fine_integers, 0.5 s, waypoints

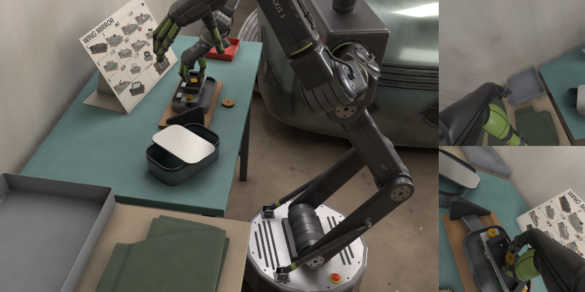R 436 -232 912, -1 -1 -100, 96 28 -1, 19, tips 16 29 124, 24 63 126, 6 64 125, -10 40 65, -21 39 59. L 459 382 1353, 0 0 -100, -100 0 0, 96, tips 15 12 123, 21 -106 124, 4 -106 125, -13 -107 122, -28 -104 102. Base. Camera 480 1217 1791, -7 -77 -63, -100 9 1
43580,-23165,91243,18812,25143,-200,1870,1558,2939,12448,2376,6266,12572,626,6351,12500,-961,4008,6529,-2134,3869,5903,45929,38173,135263,22201,-22190,-6,9600,1509,1201,12308,2108,-10566,12424,400,-10619,12530,-1252,-10691,12154,-2810,-10440,10220,0,0,0

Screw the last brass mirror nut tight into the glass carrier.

43633,-23248,91220,23015,21305,-156,246,1563,4383,11931,2235,5467,12338,610,5669,12165,-957,4039,6108,-1966,3871,5356,45933,38149,135267,22202,-22197,-6,9600,1510,1201,12308,2108,-10565,12424,400,-10618,12530,-1252,-10691,12154,-2809,-10439,10221,1,-1,0
